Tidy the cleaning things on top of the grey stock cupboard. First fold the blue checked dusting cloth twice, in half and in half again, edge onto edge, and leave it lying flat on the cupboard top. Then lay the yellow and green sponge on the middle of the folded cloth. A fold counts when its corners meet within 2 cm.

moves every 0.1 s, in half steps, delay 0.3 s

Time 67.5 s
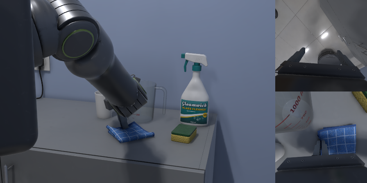C514 R491616561525597505546493412004e495566487 L299606483500600500587500549110e327571417

hold
R502488492500500498500
R504474491
R506460489501500496495
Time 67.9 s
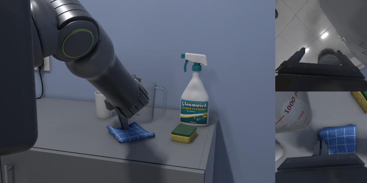C514 R492616560525597505546493412004e496566486 L299606483500600500587500549110e327571418

R508454483501500494500
R510456480503500495500
R513460476503500495500
R516466473501500494500
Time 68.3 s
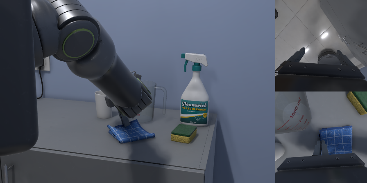C514 R493611559526596505546492412003e499565485 L299606483500600500587500549110e327571418

R516470471501500494500
R519478469501500496500
R519488469
R512494480500500498500
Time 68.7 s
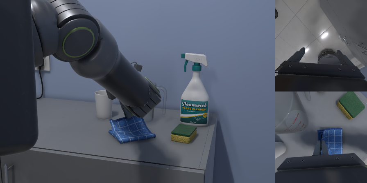C514 R495603555530595507546492412003e505565483 L299606483500600500587500549110e327571417

hold
hold
hold
hold
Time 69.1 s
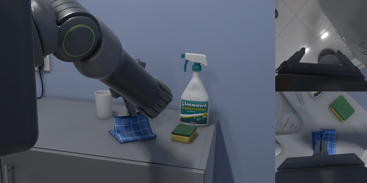C514 R499600549532594508546492412002e511564479 L299606483500600500587500549110e327571417

hold
R505484487504500503500
R511472478507498506500
R514468472511498506500
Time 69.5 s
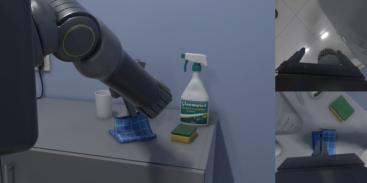C514 R499600550533594508546491412002e511564480 L299606483500600500587500549110e327571417

R517472469513498509500
R517476465513498509500
R517480465513498509500
R517486465509498508500
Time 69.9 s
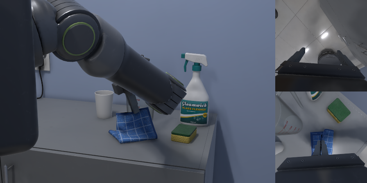C514 R501595545529595514547499412002e519560476 L299606483500600500587500549110e327571417

R515490468507498506500
R508494479
hold
hold
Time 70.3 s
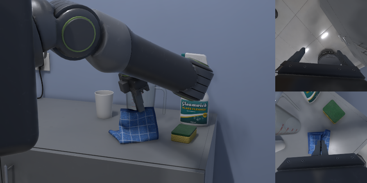C514 R505592538523595522549509413002e534549468 L299606483500600500587500549110e326571417

hold
hold
hold
hold
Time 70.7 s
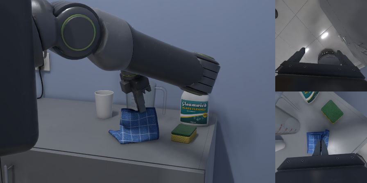C514 R506591537523595523549510413002e538545465 L299606483500600500587500549110e326571418

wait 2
R493504513496502497500
R484508527491502494500
R478516536486502491500
R476522538484504489500
R477526534484504487500
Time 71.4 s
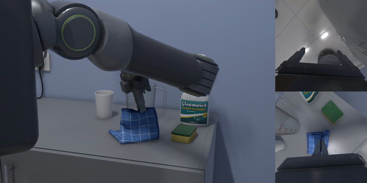C514 R506592538523595522548508413002e536548467 L299606483500600500587500549110e327571418

R481530531482502486500
R485534525480504486500
R485538523479504485500
R487542522477504483500
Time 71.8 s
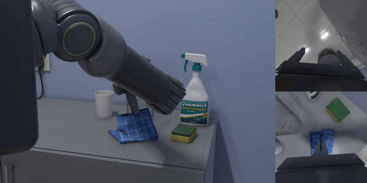C514 R501597547531595510546494412002e517561477 L299606483500600500587500549110e327571418

R488544518477504483500
R491540513480504486500
R497532505486502489500
R500518500493502493500
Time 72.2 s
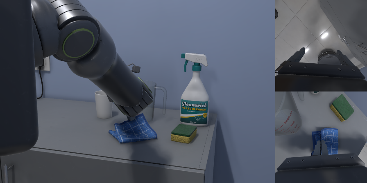C514 R497606553541591492542474413002e496565487 L299606483500600500587500549110e327571417

R501504496498500498500
R501498496500500500500
hold
hold
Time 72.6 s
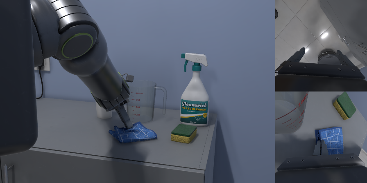C514 R496613555548586481537460416002e483562493 L299606483500600500587500549110e327571417

R495496495
R491496494500500500512
hold
hold
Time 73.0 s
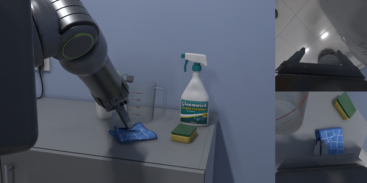C514 R496614555548586481537460416002e483562493 L299606483500600500587500549110e327571417

hold
hold
hold
hold
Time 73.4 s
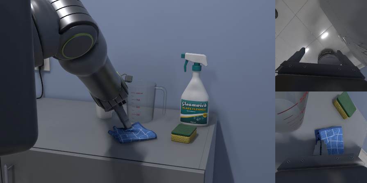C514 R495613555548586481537460416005e482562493 L299606483500600500587500549110e327571417

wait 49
R493478496511498508500
R489456496521494519540
R502438490523488527540
R515428485522482531540
R526436481513480525540
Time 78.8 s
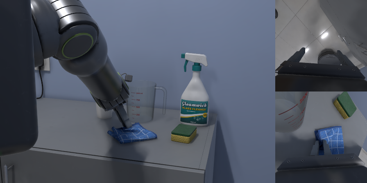C514 R494612555546587484539464415014e485563492 L299606483500600500587500549110e327571417

R532454482503482517540
R521476488498490508540
R505492495500498502540
R498496498500500500535
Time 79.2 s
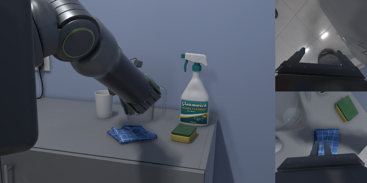C514 R497598553529596502554485417024e506562484 L299606483500600500587500549110e327571417

hold
hold
hold
hold
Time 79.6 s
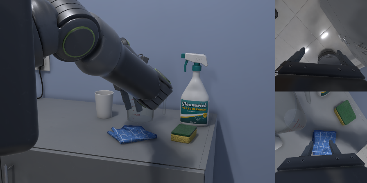C514 R499596552525597502558487420054e511559483 L299606483500600500587500549110e326571417

hold
hold
hold
R486506489501506506466
R471514482503514513500
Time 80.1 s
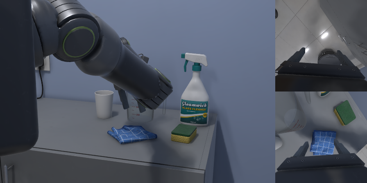C514 R500596552525597502558487420088e511559483 L299606483500600500587500549110e326571417

R462524476504524519500
R458532475503532525500
R458540475501534527500
R464542478499532522500
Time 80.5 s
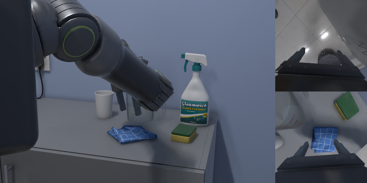C514 R496598550519598502553492415088e512560482 L299606483500600500587500549110e327571417

R471540482499520514500
R477534485
R482528488500494502500
R484520489500486502500
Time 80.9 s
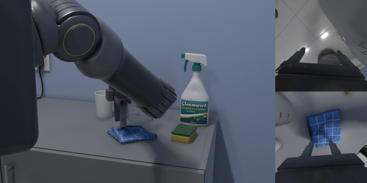C514 R487607545502600500532499405054e514563478 L299606483500600500587500549110e327571417

R486516489498484500500
R487512491498484498500
R493506494
R498500498
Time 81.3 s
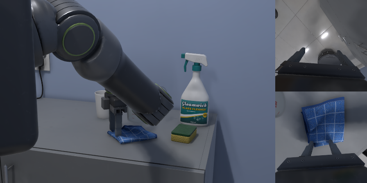C514 R483614543500600499537499407054e512568476 L299606483500600500587500549110e327571417

hold
hold
hold
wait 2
R500498498
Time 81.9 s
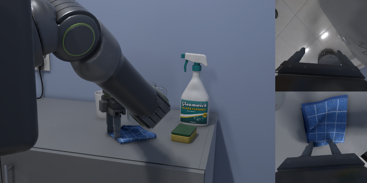C514 R482615543501600498542498409054e510569476 L299606483500600500587500549110e327571417

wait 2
R502476498
R506454499500496498534
R518434502502486490500
R530426504504476480500
R539438508504476478500
R541458508503482484500
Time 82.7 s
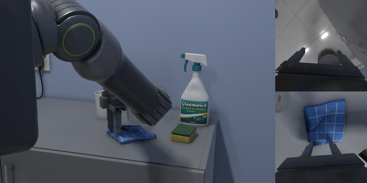C514 R483611543502600499543498410054e511567477 L299606483500600500587500549110e327571417

R526478503502490492500
hold
hold
hold
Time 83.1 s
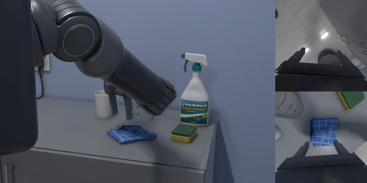C514 R490598545515599503556494418088e514561479 L299606483500600500587500549110e327571417

hold
hold
R490512490497494504460
R477526481494486507460
R474534478494480511460
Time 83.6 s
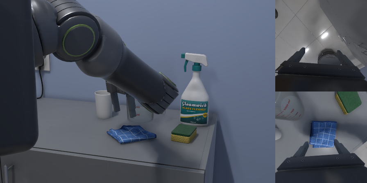C514 R492597545516599503557493418088e515561479 L299606483500600500587500549110e327571417

R475538481493478515500
R477540483493480515466
R480538486494484511500
R486534489
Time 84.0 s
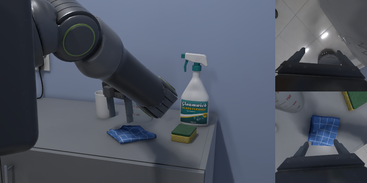C514 R488602543511599501565494424081e514564477 L299606483500600500587500549110e327571417

R491530492
R495526495
R497520495500500500503
R501510494500502500500
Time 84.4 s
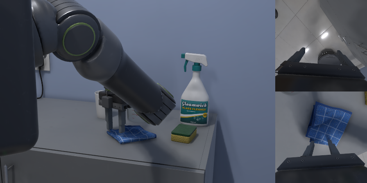C514 R484611540503600497574496433047e512568475 L299606483500600500587500549110e327571417

R501502494502506500508
R502502492500510500500
R504502491500512500511
R504502491500512500500
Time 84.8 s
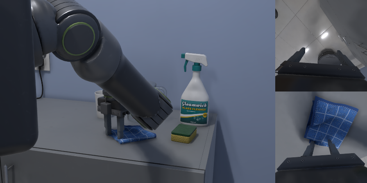C514 R483616539503600497574496432047e511570474 L299606483500600500587500549110e327571417

R504502491500510500504
R504502491498508500500
R502502490498506500500
hold
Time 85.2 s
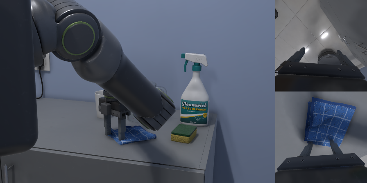C514 R483616538502600498568498427060e513570473 L299606483500600500587500549110e327571418

hold
hold
R502482498498502498500
R505462503501502496500
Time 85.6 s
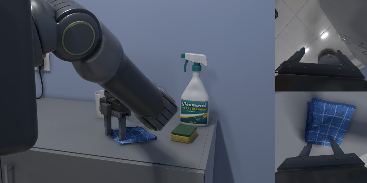C514 R484616538501600498565498424064e514570472 L299606483500600500587500549110e327571418

R513446517507506485500
R521440529513510476500
R524452531515510475500
R525468528512510480500
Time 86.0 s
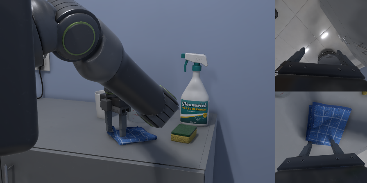C514 R485611539504600499564497423064e514568473 L299606483500600500587500549110e327571418

R515484515506506489500
R505494503
hold
hold
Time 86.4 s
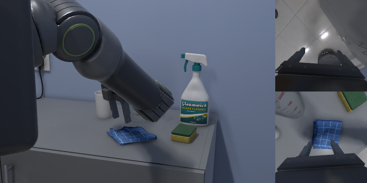C514 R490602546520598507557494418064e512566477 L299606483500600500587500549110e327571417

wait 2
R501500506499478504481
R503500515498456508500
R505502517498442510500
R503504515500436510500
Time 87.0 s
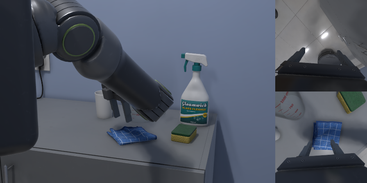C514 R490602546521597508557494418064e512565478 L299606483500600500587500549110e327571417

R502504513502432509500
R502502513505432507500
R504504511507432507500
R504506509511432506500
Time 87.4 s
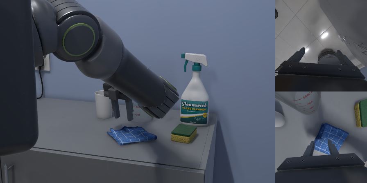C514 R491603550510599513585498448045e516563477 L299606483500600500587500549110e327571417

R502508509513432505500
R502510509514432503500
R502512509516434503500
R502516509518438502500
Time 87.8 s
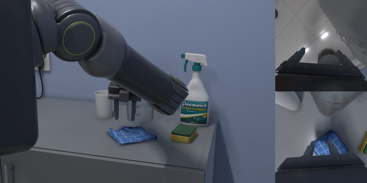C514 R491605553496598520600505498045e521560474 L299606483500600500587500549110e327571417

R503524507514454501500
R500530502508474500500
R498530500504490501500
R498524500502498500504
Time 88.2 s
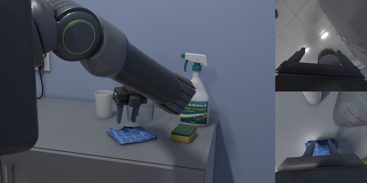C514 R492608556482595526588504547045e525559471 L299606483500600500587500549110e326571417

R498510498502502498500
R496500497500504498509
R495502495500506500500
R493502494500508500515
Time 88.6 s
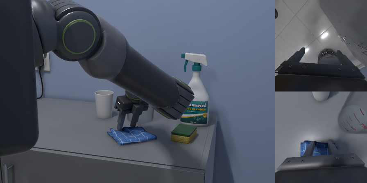C514 R492615557479594527582502557045e523562470 L299606483500600500587500549110e326571417

R493500494500508500500
R495500497500506500505
R495502497500506500500
R495500495
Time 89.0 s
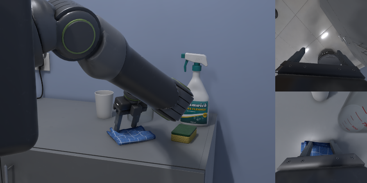C514 R491615556480594528584501554060e523563470 L299606483500600500587500549110e327571418

hold
hold
hold
R499484496
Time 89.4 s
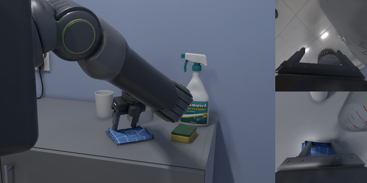C514 R490615556482594529586501551065e523563470 L299606483500600500587500549110e327571418

R501468494498506500523
R506456491492524500500
R509450486484542499500
R509454484480554498500
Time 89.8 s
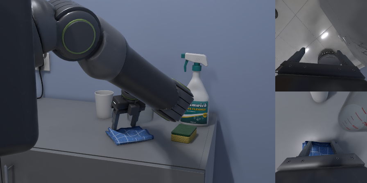C514 R490613556482594529587501550065e523563470 L299606483500600500587500549110e327571418

R511464484480560496500
R514472482483562494500
R517474479485562493500
R521478476489554494500
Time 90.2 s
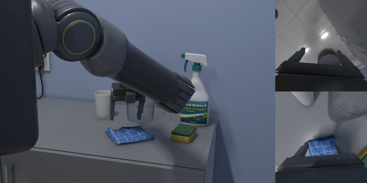C514 R492604553491597522598505518088e524558473 L299606483500600500587500549110e326571417

R521484476491544494500
R514492482495524495500
hold
R499500496500500500500
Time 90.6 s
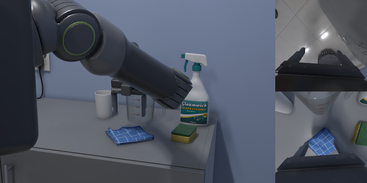C514 R496599549504599513597500475088e523556475 L299606483500600500587500549110e327571417

hold
R503498496
R520492494500502502500
R540488492
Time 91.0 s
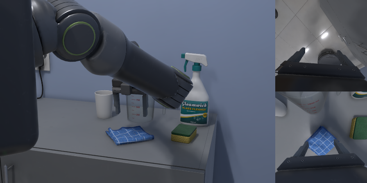C514 R497599548506599511595498468088e523556475 L299606483500600500587500549110e327571417

R568486487498504502500
R589486484493506503500
R600486480491508504500
R604490479491510506500
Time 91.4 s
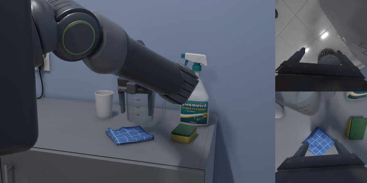C514 R504597547505599510594499467088e527553474 L299606483500600500587500549110e327571417

R604494481493510505500
R598500481493508505500
R577506483
R554508487498502500500
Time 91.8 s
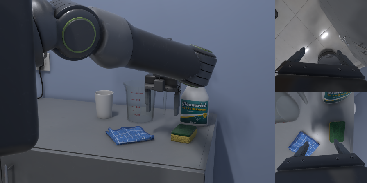C514 R526596544502600503592500461088e537541470 L299606483500600500587500549110e326571417

R528504492498502500500
hold
hold
hold
